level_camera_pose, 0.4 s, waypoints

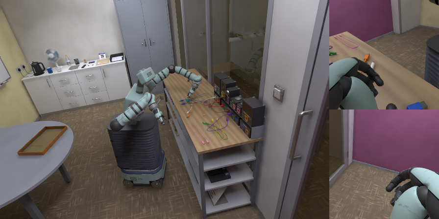R -96 771 1190, 52 85 -2, -3 0 -100, 37, tips 12 5 95, 13 73 96, 5 37 62. L 103 934 1844, -58 81 5, 9 0 100, 21, tips 13 -16 91, 14 -62 92, 5 -36 62. Base. Camera 1013, -7 49 87, 99 13 0
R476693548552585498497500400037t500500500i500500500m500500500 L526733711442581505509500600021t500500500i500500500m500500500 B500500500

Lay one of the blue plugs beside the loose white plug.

R476693547 L526741711442581505509500600017t501497499i500503500m500500501
